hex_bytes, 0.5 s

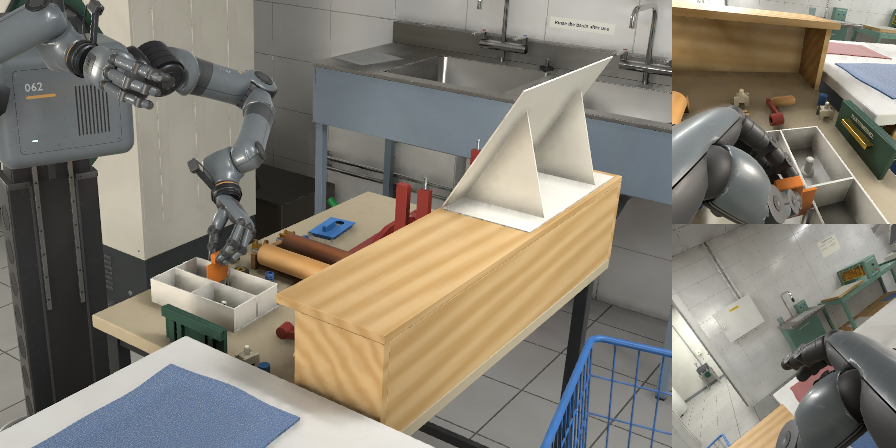R -291 349 1482, 94 34 0, 5 -14 -99, 96, tips 17 -13 122, 29 106 123, 6 107 125, -18 107 121. L -223 748 1656, -36 73 -58, -83 3 56, 6, tips 17 -36 123, 25 -59 125, 6 -59 124, -13 -42 57. Base. Camera 837, 1 38 93, 100 -2 0

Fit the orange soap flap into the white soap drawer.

80080080080080080000080080080080080080080080080080080080078F80F87A800800800FFF800800800800800800800800800800800800800800800
